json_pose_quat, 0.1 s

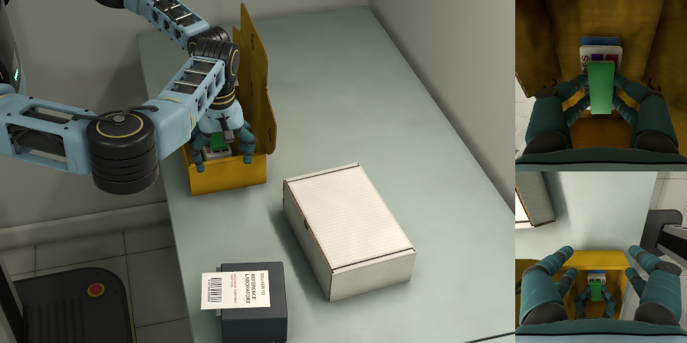R 470 -161 136, 0 1 -100, -100 0 0, 74, tips 19 -45 131, 19 45 131, -19 45 131, -19 -45 131. L 486 4 56, 0 -1 -100, 100 0 0, 29, tips 19 22 131, 19 -23 131, -19 -22 131, -19 23 131. Base. Camera 301 -1129 1003, 18 71 -68, 97 -25 -1
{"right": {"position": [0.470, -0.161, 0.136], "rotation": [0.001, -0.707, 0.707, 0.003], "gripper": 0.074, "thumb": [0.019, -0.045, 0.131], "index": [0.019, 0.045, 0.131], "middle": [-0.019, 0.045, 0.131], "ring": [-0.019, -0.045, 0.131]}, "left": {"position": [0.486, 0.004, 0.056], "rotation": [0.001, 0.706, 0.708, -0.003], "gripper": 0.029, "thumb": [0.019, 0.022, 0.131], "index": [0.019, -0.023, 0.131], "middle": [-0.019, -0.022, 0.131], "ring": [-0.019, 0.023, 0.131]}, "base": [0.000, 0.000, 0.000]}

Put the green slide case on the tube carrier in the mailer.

{"right": {"thumb": [0.019, -0.046, 0.131], "middle": [-0.019, 0.046, 0.131]}, "left": {"position": [0.486, 0.004, 0.052], "rotation": [0.002, 0.706, 0.708, -0.002], "gripper": 0.014, "thumb": [0.019, 0.015, 0.129], "index": [0.019, -0.011, 0.127], "middle": [-0.019, -0.011, 0.128], "ring": [-0.019, 0.011, 0.128]}}
